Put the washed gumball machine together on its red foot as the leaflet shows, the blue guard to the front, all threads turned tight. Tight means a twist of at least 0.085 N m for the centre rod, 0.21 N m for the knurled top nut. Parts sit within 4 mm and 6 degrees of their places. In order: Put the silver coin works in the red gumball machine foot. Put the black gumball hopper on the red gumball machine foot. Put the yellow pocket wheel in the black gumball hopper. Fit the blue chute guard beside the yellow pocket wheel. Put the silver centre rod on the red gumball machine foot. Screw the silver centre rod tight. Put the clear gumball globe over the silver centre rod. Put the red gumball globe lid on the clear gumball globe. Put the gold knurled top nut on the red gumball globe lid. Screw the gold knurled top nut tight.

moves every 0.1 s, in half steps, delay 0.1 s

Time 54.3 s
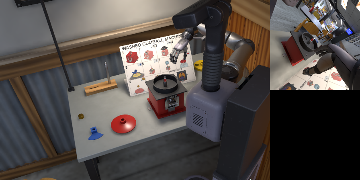C538 R541692548489599490422485439068t512499605i517579605m504580606r490580602e616668522

R550494560510544487500
R550500560507540487500
R547508557507536487500
R539522546504530489500
R527530532504522492500
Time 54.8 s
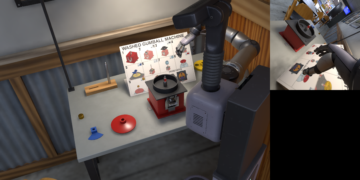C538 R552691561496600498406496465068t512499605i517579605m504580606r490580602e620669519

R514526517
R505514506502506496500
R500504500502502499500
hold
R499498498
